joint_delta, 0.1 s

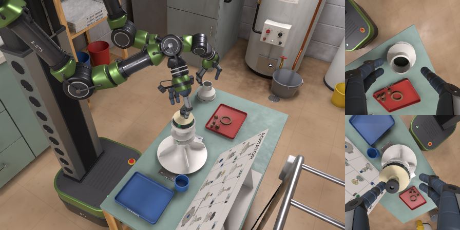R joints -33 18 96 -38 -98 -119, 539 1 1016, 0 0 -100, -78 63 0, 70, tips 0 -44 146, 12 43 146, -12 43 146. L joints 19 6 85 -22 -57 -144, 524 410 851, 0 0 -100, 66 75 0, 78, tips 0 48 145, 12 -47 146, -12 -47 147. Torso joints 736. Base. Camera 814 -680 1722, -29 64 -71, 91 41 0

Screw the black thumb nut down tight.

R484461556505499477501t500500500i500500500m500500500 L500499501500500500499t500500500i500500500m500500500 B500500500
